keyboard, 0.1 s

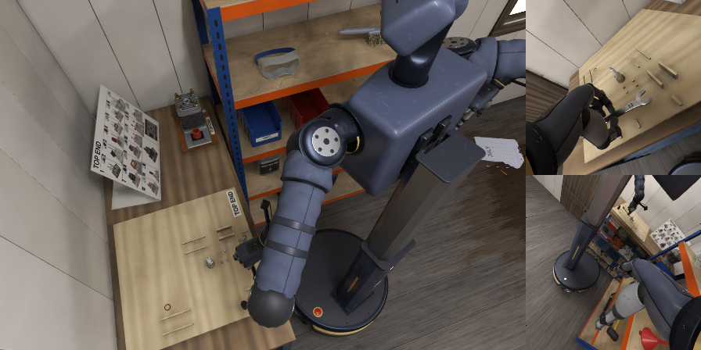R 684 893 804, 0 100 0, -88 0 -47, 96, tips 15 -12 123, 21 106 124, 4 106 125, -13 107 122, -28 104 102. L -85 1070 380, -2 100 -1, 95 2 31, 2, tips 17 -34 107, 18 -57 108, 6 -44 67, -10 -42 60, -22 -41 54. Base. Camera 1135, -3 83 55, 100 4 0

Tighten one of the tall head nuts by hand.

L> x2 index 0 -2 1
